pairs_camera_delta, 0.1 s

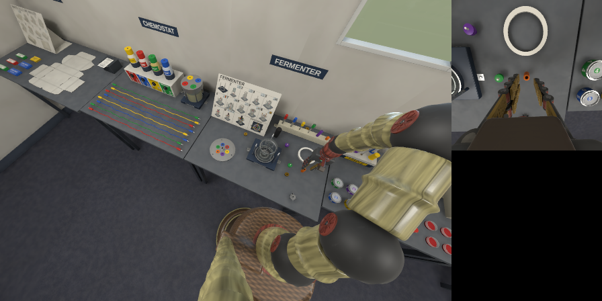R 487 95 904, 0 44 90, 90 38 -18, 34. Base. Camera 1721, 0 -44 -90

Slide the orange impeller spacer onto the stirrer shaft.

position x=+0 y=+5 z=+10 rotation rx=-0.2 ry=+0.0 rz=+0.0 | base forward=+0 left=+0 turn_left=+0.0
